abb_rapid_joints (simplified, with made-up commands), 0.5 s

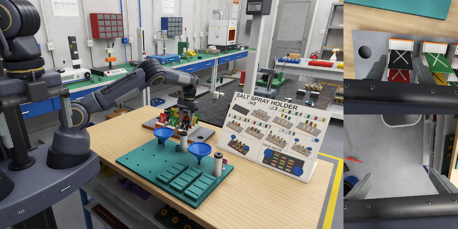R joints -44 19 -3 80 -14 94 41, 376 -29 381, 0 0 -100, 0 100 0, 110. L joints 49 48 -57 56 40 82 1, 209 721 91, 1 -16 -99, -100 -8 0, 55. Torso joints 578. Base. Camera 869 -176 601, -60 70 -39, 76 65 0
T_ROB_R: MoveAbsJ [-44.0,19.4,-3.4,80.2,-14.0,93.6,41.4], v10, fine, tool0;
T_ROB_R: g_MoveTo 110.0;
T_ROB_L: MoveAbsJ [49.5,48.1,-57.2,55.5,40.2,82.0,1.2], v10, fine, tool0;
T_ROB_L: g_MoveTo 55.0;
Set_torso [578.2];
Set_base [0.0,0.0,0.0];

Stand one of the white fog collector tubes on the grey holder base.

T_ROB_R: MoveAbsJ [-43.9,19.4,-3.4,80.4,-14.0,93.5,41.4], v10, fine, tool0;
T_ROB_L: MoveAbsJ [40.8,41.9,-62.5,58.9,37.2,83.9,3.0], v150, fine, tool0;
Set_base [-0.1,0.1,0.0];
